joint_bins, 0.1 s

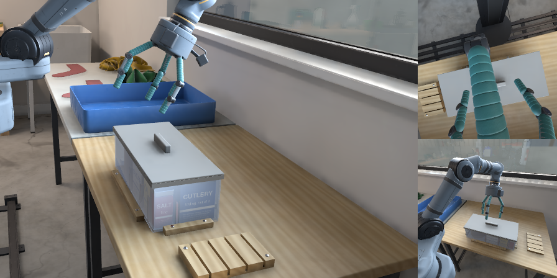R joints -22 50 39 69 -54 119 83, 453 -154 259, -47 0 -88, -44 87 24, 128. Torso joints 782. Base. Camera 166 -1205 554, 39 86 -34, 92 -39 5

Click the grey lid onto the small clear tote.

done
